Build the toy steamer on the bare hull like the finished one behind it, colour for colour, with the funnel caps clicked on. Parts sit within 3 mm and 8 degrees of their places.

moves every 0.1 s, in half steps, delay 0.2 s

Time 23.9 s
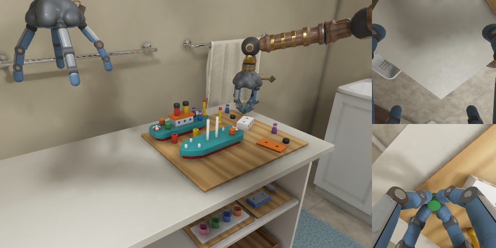C525 R567612531500600500417500444018t500482679i519500678m500519679r481500679e660517489 L420542417500600500585500553195t500610679i610500679m500390679r390500679e421460312

R453482414498536499500i490500495m500488494r512500494e473512503
R453484414498536499500t500508496e470516502
R453484414498536499500e466520500
R452482416500536500500e464520500
R454482417500536500500e462522499
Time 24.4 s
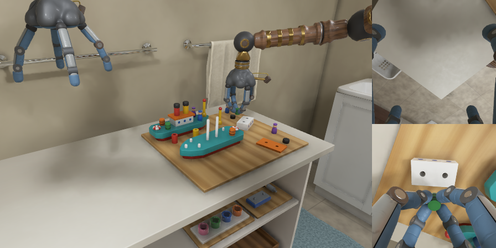C525 R554606509500600500403500474017t500482679i519500678m500519679r481500679e655520489 L420542417500600500585500553195t500610679i610500679m500390679r390500679e421460313

R453484414497536501500e456524499
R454484417497534501500
R456484422500532500500
R464488436500522500500
R476492455500510500500
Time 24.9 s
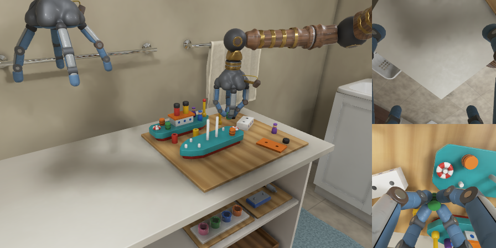C525 R541601486500600500400500508017t500482679i519500678m500519679r481500679e644527488 L420542417500600500585500553195t500610679i610500679m500390679r390500679e421460313

R489496477
R499498491497502501500
R503498499
hold
hold
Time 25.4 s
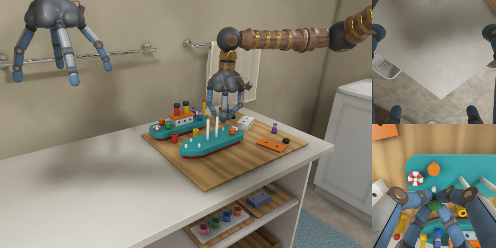C525 R536600478500600500401500516017t500482679i519500678m500519679r481500679e640529487 L420542417500600500585500553195t500610679i610500679m500390679r390500679e421460313

hold
R504518500
R505534498
R505534498e498510495
R504524500
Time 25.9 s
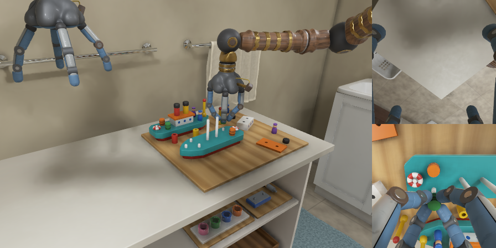C525 R536604478500600499401500516017t500482679i519500678m500519679r481500679e640530486 L420542417500600500585500553195t500610679i610500679m500390679r390500679e421461313

R502520501
R503518499
R503510499
hold
R504500500
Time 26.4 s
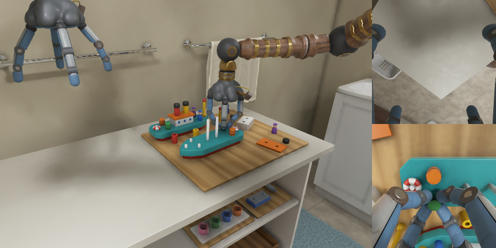C525 R536609478500600500401500516017t500482679i519500678m500519679r481500679e640532485 L420542417500600500585500553195t500610679i610500679m500390679r390500679e421460313

hold
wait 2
Rt500504498i495500498m500494497r506500497
Rt500499500i499500500m500499500r501500500
Ri501500500m500501500r499500500
Rt500498500i502500500m500502500r498500500
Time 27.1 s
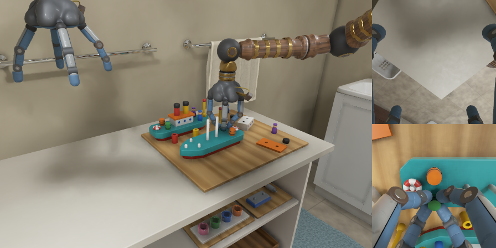C525 R536609478500600500401500516018t500482679i519500679m500520679r481500679e641532485 L420542417500600500585500553195t500610679i610500679m500390679r390500679e421460313

Ri502500499m500502499r498500499
Rt500497500i503500500m500503500r497500500
Ri502500500
Rt500498500m500501500
R503488499t500499500
R503468499
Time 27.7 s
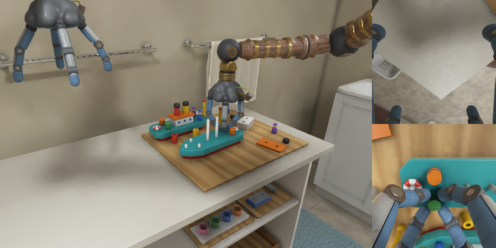C525 R536610478500600500401500516026t500478679i523500678m500524679r477500679e641532485 L420542417500600500585500553195t500610679i610500679m500390679r390500679e421460313

R520458503
R552462510
R580478519e573482497
R598496523e589486490
R604508525e594492481
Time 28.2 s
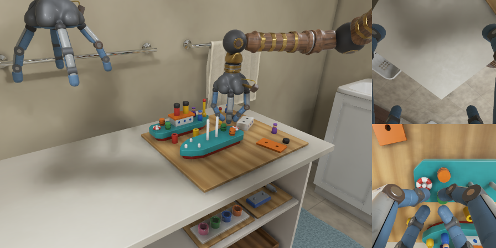C525 R546602480500600500401500516026t500477679i523500678m500523679r477500679e651528486 L420542417500600500585500553195t500610679i610500679m500390679r390500679e421460313

R602512525
R602512523
R604512524501500498500
R602514525e585484465
R598514523e579482465
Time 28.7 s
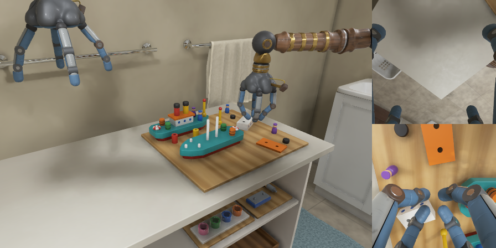C525 R574605487500600500401500516026t500477679i523500678m500523679r477500679e678527478 L420542417500600500585500553195t500610679i610500679m500390679r390500679e421461313

R585516518e563488468
R559520513
R533516508
hold
R503500499
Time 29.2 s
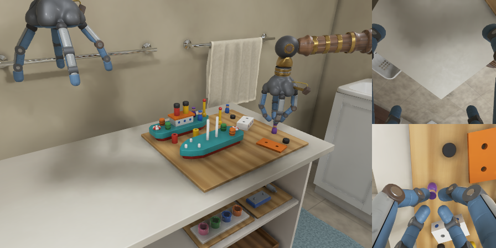C525 R593609492500600500401500516026t500477679i523500678m500523679r477500679e694524470 L420542417500600500585500553195t500610679i610500679m500390679r390500679e421461313

hold
hold
R501518498
R498536499
R498536499
